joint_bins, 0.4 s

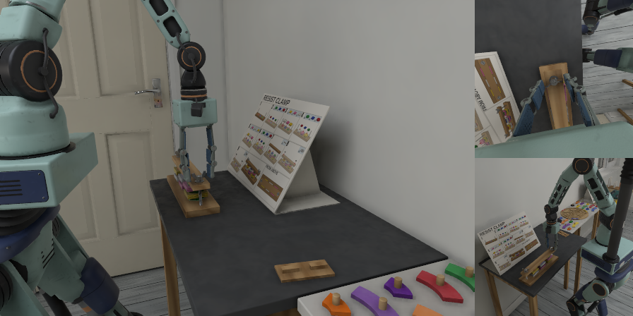R joints -62 27 -36 131 32 30 71, 338 179 113, 0 0 -100, -94 -34 0, 50. Torso joints 380. Base. Camera 355 -714 386, 9 96 -26, 99 -10 -3

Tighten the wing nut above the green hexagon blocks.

117 128 127 125 126 131 141 92 128 128 128 128
